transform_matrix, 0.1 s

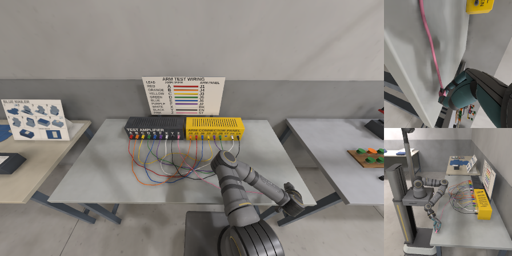R 296 -365 25, -5 -71 -71, 100 -7 0, 2, tips 13 27 104, 13 47 106, 6 37 54. Base. Camera 21 160 760, 71 2 -70, 3 -100 0
matrix: 0.049 0.997 -0.053 0.296 0.704 -0.072 -0.707 -0.365 -0.709 -0.002 -0.705 0.025; gripper: 0.002; thumb: 0.013 0.027 0.104; index: 0.013 0.047 0.106; middle: 0.006 0.037 0.054
base: 0.000 0.000 0.000

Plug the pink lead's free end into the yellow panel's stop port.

matrix: -0.025 0.999 0.022 0.328 0.711 0.034 -0.703 -0.334 -0.703 -0.002 -0.711 0.059; gripper: 0.001; thumb: 0.014 0.038 0.101; index: 0.015 0.037 0.102; middle: 0.006 0.038 0.052
